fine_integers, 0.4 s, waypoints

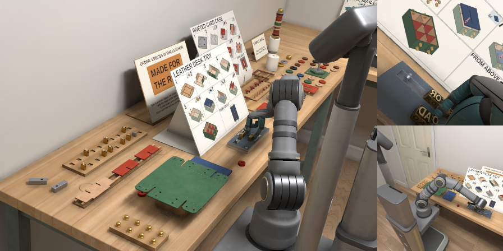R 301 -413 33, 1 6 -100, 100 -5 1, 3, tips 13 29 105, 13 51 105, 6 38 52. Base. Camera -196 1185 887, 38 -80 -46, -87 -48 12
30069,-41251,3324,-22430,-21404,-796,325,1334,2853,10475,1334,5122,10547,559,3755,5244,0,0,0

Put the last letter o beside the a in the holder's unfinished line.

30155,-41239,3373,-22432,-21399,-791,804,1319,2566,10484,1342,5449,10555,556,3707,5314,8,16,-3
